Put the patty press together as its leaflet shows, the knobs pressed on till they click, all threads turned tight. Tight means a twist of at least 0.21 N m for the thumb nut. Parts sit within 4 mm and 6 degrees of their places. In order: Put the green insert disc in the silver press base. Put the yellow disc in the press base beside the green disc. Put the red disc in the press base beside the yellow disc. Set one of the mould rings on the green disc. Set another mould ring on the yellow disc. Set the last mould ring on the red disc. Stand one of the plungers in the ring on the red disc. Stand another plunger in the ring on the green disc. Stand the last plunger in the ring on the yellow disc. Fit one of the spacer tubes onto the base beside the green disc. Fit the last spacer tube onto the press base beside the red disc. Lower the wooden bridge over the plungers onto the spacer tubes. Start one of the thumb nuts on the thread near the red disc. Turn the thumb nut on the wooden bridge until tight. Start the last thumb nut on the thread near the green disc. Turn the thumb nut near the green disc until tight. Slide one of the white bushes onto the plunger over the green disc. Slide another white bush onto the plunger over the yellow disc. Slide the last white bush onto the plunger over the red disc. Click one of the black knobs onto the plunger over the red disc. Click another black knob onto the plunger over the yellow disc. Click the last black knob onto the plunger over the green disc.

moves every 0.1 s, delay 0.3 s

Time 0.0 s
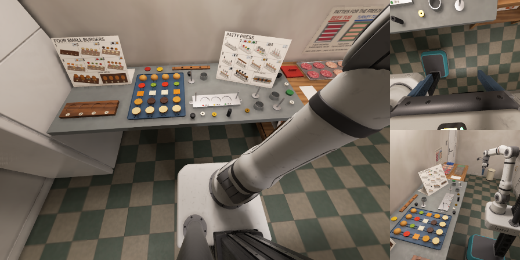C559 R631598326500600500600501505110e555513279 E497559

hold
B503500503
B509500511
B518500523
B528501537
R499500502 B537501550
R499500502 B543502562
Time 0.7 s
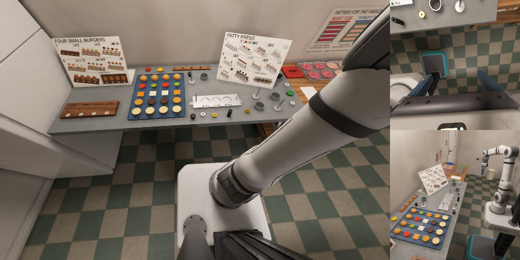C559 R631598326499600500600501505110e555513278 E497559

B548502573
B551504581
R500500501 B553504586
B552505587
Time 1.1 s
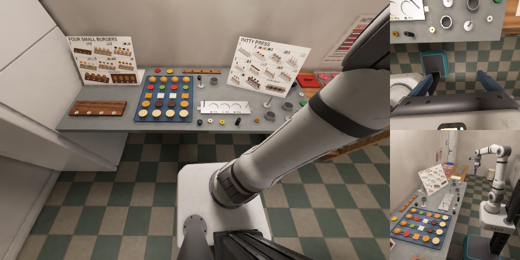C559 R631598326499600500600501505110e556513276 E497559

R499500501 B548505582
B542506577
B536508562
R499500499 B528508546
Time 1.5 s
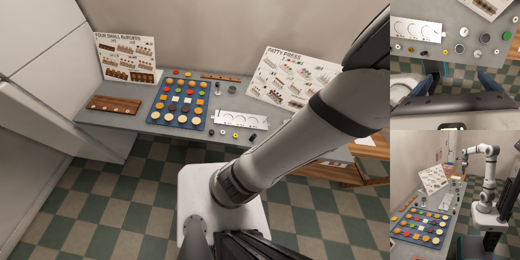C559 R631598326500600500600501505110e556513276 E497559

B519510526
R501500497 B510512503
R501499498
R502499496
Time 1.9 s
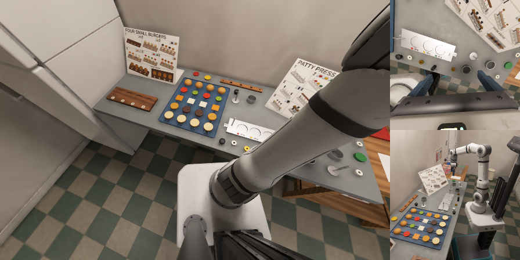C559 R630598326499600499600501505110e555513277 E497559

hold
hold
hold
hold
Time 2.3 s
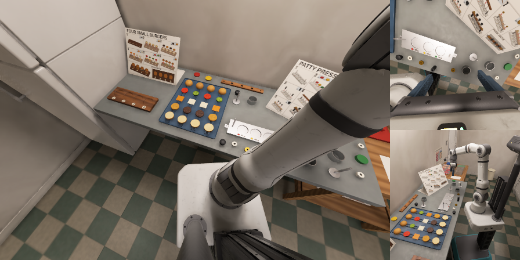C559 R631598326499600500600501505110e555513280 E497559

hold
hold
hold
hold
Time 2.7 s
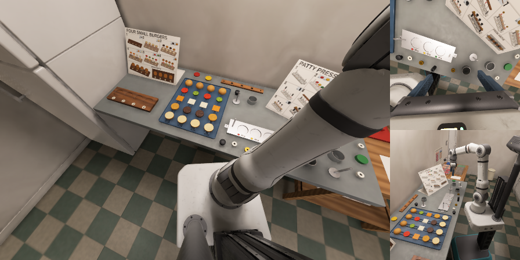C559 R631598326499600500600501505110e555513279 E497559

B500500500 E493498
E471491
E438482
E405472
E383465
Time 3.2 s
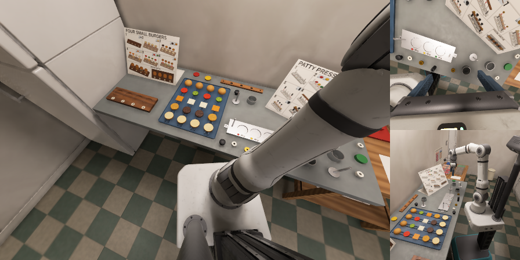C559 R630598327499600500600501506110e555513279 E496559

E379463
E394468
E427478
hold
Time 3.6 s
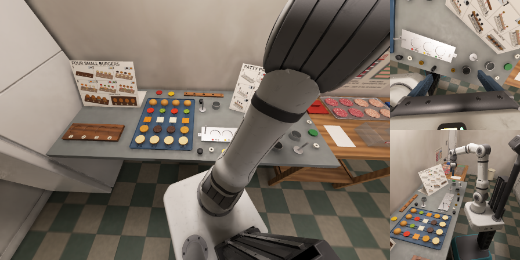C553 R587600366500600499591501542110e534515293 E475553

hold
hold
hold
hold
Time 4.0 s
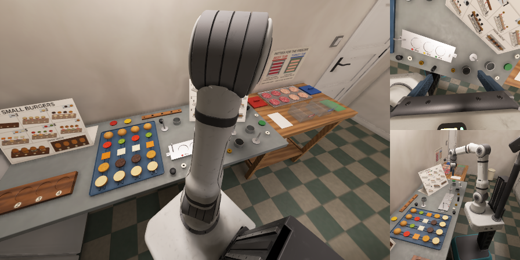C547 R542602384500600499574501567110e514517299 E457547

hold
R500497505500497499460
R501494511499492499460
R501490521499486498460
R502488530498481497460
R503488540498474496460
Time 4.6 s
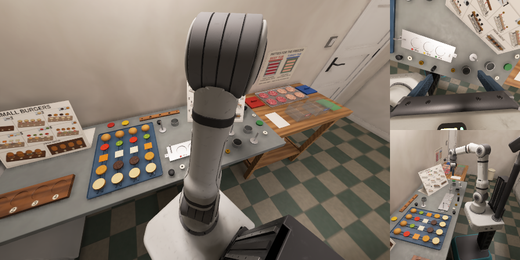C547 R540602385500600499572500569109e513517300 E457547

R504491549497468495468
R505495558498462494500
R504499565499458493500
R504500569500456492500
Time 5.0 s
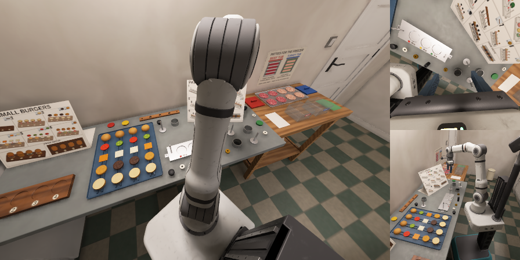C547 R541597396504600497552500585073e515520310 E457547

R505500570501455492500
R504500570502455492500
R504500569504456492500
R503501565505459493500
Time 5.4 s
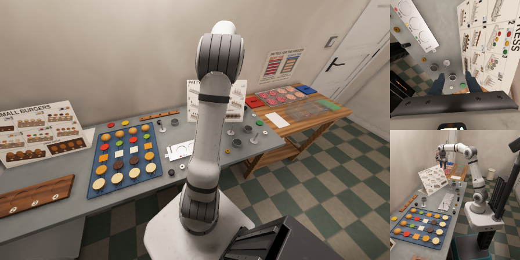C547 R543596421514599500498500600050e517529330 E457547

R502503558505464495500
R502506548505470496500
R502507538504476497500
R501506526503483499500
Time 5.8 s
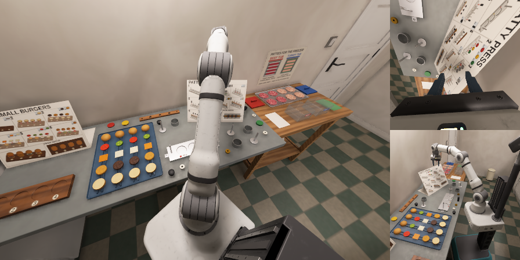C547 R545596449520597514441501580050e518543349 E457547

R501504517503490499500
R500502508502495500500
hold
R500500500
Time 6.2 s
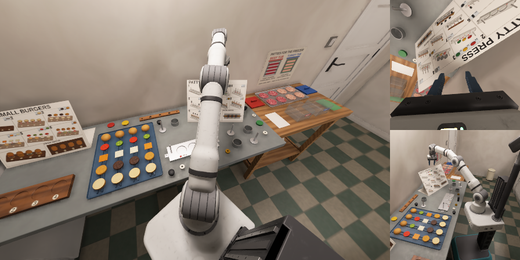C547 R545599465517595525416501555050e520556359 E457547

hold
hold
R504497490500500500518
R510495478500501500500
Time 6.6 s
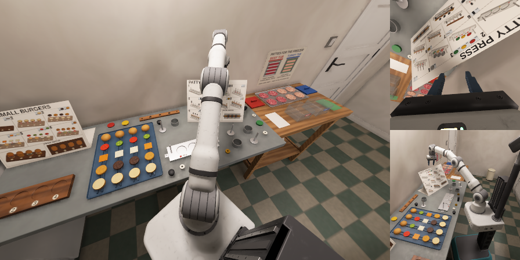C547 R545600467516595527414500551050e521557360 E457547

R520491461500505500500
R529491451499511501500
R539492451498520502500
R547495456496530503500
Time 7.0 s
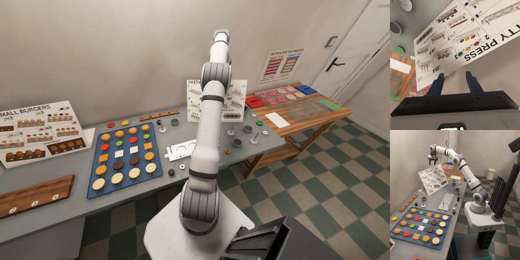C547 R548599461516595527415500552057e521552356 E457547

R554499463495540504500
R558501466496545506500
R560501467497548507500
R560500467498548507500
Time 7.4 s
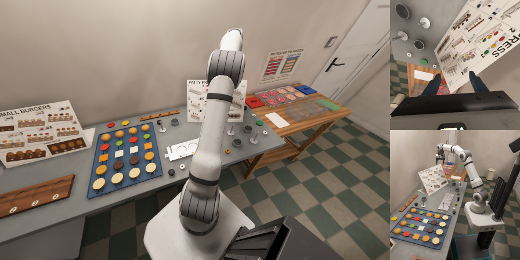C547 R564596442520596518435500576068e525540343 E457547

R559501468499548506500
R558501469500548506500
R558500469501548507500
R558500470502548507500
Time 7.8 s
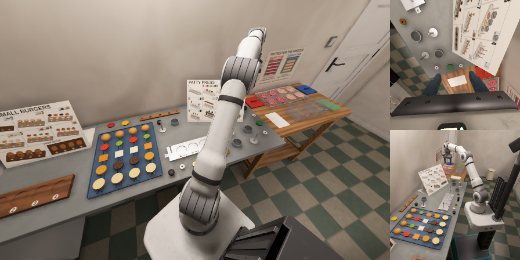C547 R588596429517599501497499600068e536544344 E457547

R557501471503547506500
R555504473504545504500
R547517480504540503500
R536533490504533502500
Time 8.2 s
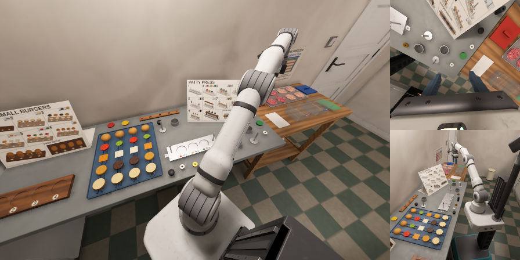C547 R611596416506600495560500580068e552554345 E457547

R520551504503521502500
R506561513501510501500
R498567518500504500500
R494567520
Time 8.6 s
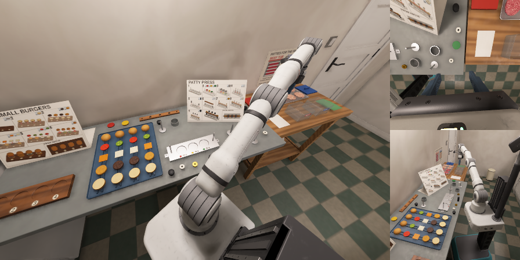C547 R629605409500600499592500538068e566566344 E457547

R493566519
R493565520
R493562518
R494556516
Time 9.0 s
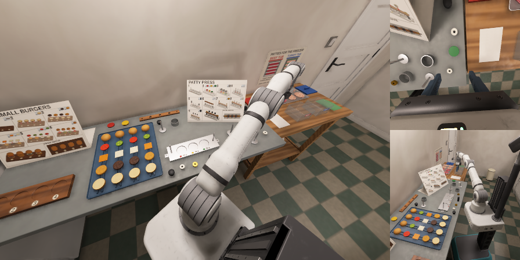C547 R628632416500600499595501533068e567570346 E457547

R496542511
R498529507
R499514502
R500505500
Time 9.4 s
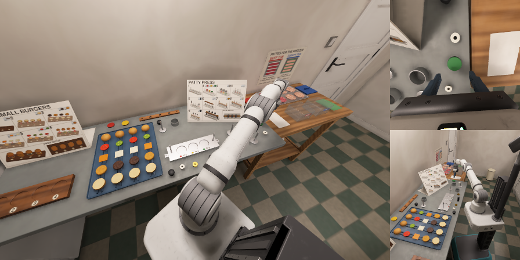C547 R626656423500600499594500533068e567581352 E457547

hold
hold
hold
R499506500
R499512500
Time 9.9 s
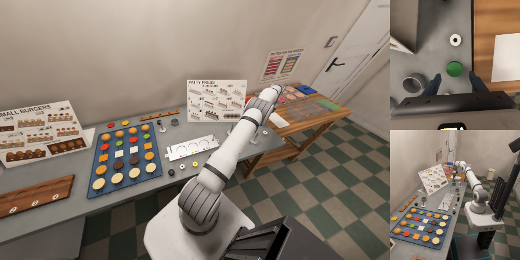C547 R625662424500600500594500533068e568585354 E457547

R499519500
R500520500
R500517499
R500511500
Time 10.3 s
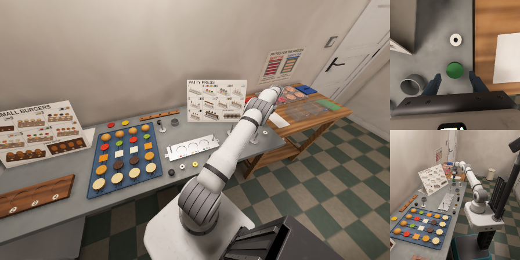C547 R625665424500600500594500533068e568586354 E457547

R500506500
hold
hold
R500499500500500500472
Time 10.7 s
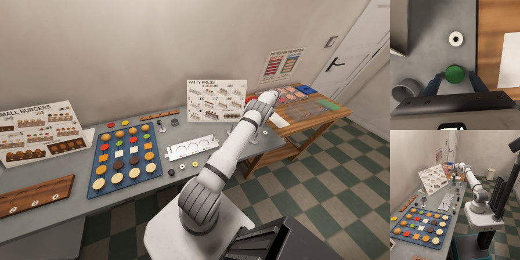C547 R625671424500600500594500533068e568588354 E457547

hold
R500500500
hold
hold
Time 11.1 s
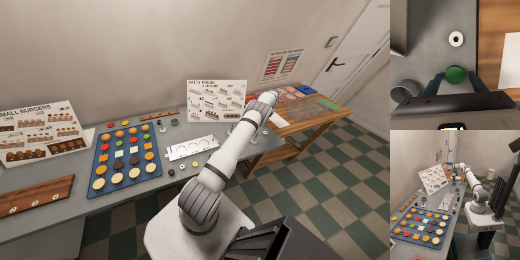C547 R625672424500600500594500533065e568589355 E457547

hold
hold
R500500500500500500492
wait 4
R500489500
R498477499
R491463494500501500500
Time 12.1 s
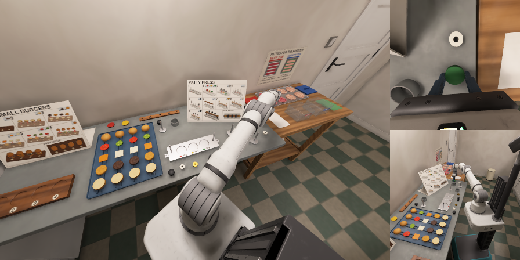C547 R625672424500600500594500533047e568589355 E457547

R480460487500503500500
R465470477500506500500
R452485468500507500500
R445495463500508500500
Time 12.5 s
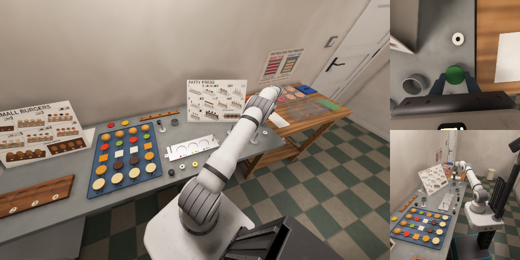C547 R623662423500600500595500532047e567583353 E457547

R443498461500509501500
R442500460499510501500
R442500461499509501500
R442500461499509501500
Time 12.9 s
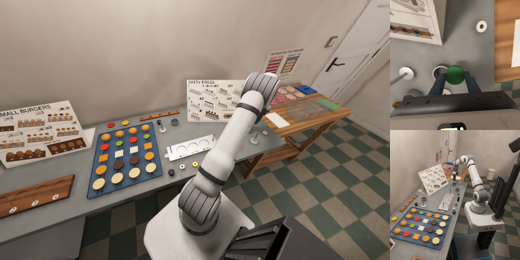C547 R604656410501600501598499522047e556556344 E457547

R442500461500509501500
R442500461499509501500
R442500462499509501500
R442500462499509501500
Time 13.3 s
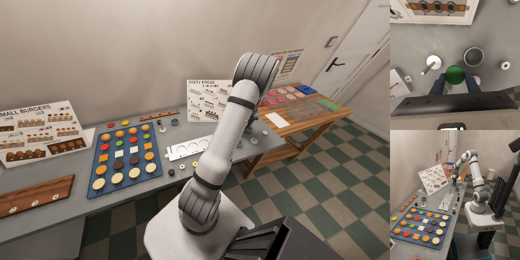C547 R580656394500600500600499509047e543539334 E457547

R442500461500509501500
R442500461500509501500
R441500463500509501500
R439502469499510501500
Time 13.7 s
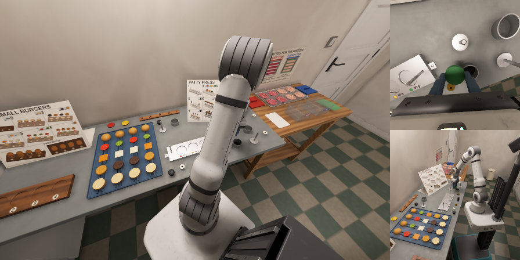C547 R557655379500600500600500496047e530529324 E457547

R438503478499509501500
R448507504499506501500
R462511529500503501500
R477515536
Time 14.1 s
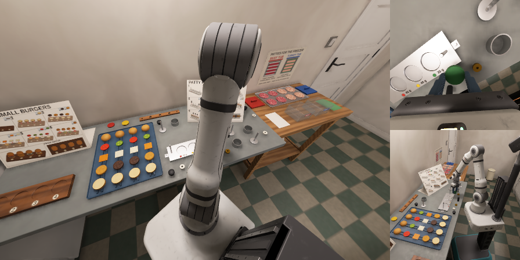C547 R532656365500600500598500483047e518522314 E457547

R488515526
R495509513
R499504505
R500501502
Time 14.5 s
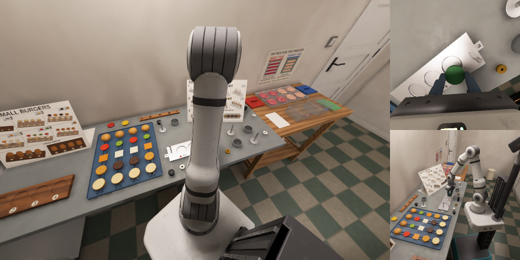C547 R519661373500600499598500479047e512524319 E457547

hold
hold
R501506501
R501511501
R500513501
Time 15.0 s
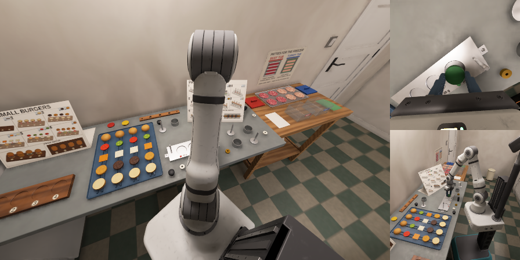C547 R518662375500600500598500479047e512526324 E457547

R500510500
R500509499
R500507500
R500505500
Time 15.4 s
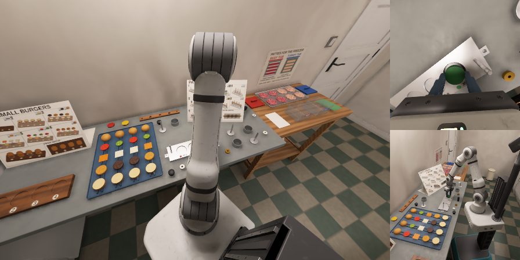C547 R518666375500600500598500479047e512527327 E457547

hold
hold
R500501500
R500500500500500500511
